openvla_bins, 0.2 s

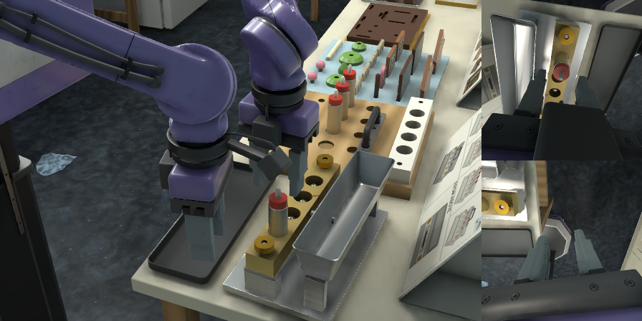R -40 92 798, 3 82 57, -22 56 -80, 37. L 52 27 916, 3 82 57, -89 -24 39, 44. Base. Camera 724, -3 -82 -57

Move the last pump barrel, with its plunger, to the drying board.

128 128 128 128 128 128 100 128 141 137 128 128 128 120 128 128 128
